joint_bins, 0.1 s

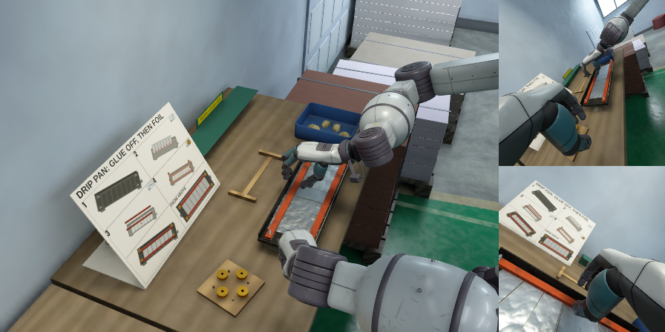R joints 84 17 -83 108 4 -93 84, 711 135 83, 39 -2 -92, 92 -2 39, 33, tips 21 31 153, 29 84 155, 6 85 154. L joints 38 95 -28 102 136 -49 -66, 583 517 163, 10 -14 -98, -57 81 -17, 34, tips 21 -31 153, 30 -85 155, 6 -85 154. Torso joints 485. Base. Camera 425 1113 962, 31 -71 -64, -92 -40 0

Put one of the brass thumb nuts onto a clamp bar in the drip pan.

128 128 128 128 128 128 128 69 128 128 128 128 128 128 128 128 128 128 128 128 128 128 128 128 73 128 128 128 128 128 128 128 128 128 128 128 128 128
